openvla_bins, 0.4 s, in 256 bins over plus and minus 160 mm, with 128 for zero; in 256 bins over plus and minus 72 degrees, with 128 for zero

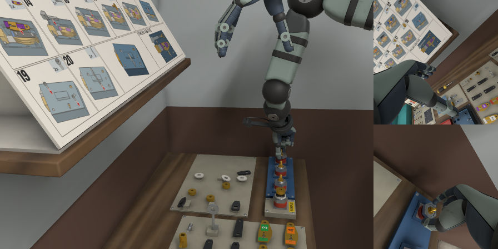R 285 86 1095, 7 94 34, 49 -33 81, 23, tips 12 15 104, 13 65 105, 5 37 53, -9 36 47. L 104 -117 551, 6 94 34, 99 -3 -10, 81, tips 13 10 103, 18 -89 104, 3 -89 105, -11 -90 102. Base. Camera 1320, -6 -94 -34

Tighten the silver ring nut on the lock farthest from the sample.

128 128 128 123 54 102 75 129 128 128 128 127 128 128 127 134 128 126 134 128 128 128 128 128 128 255 128 128 128 128 128 128 128 128 128 128 128 128 128 128 128
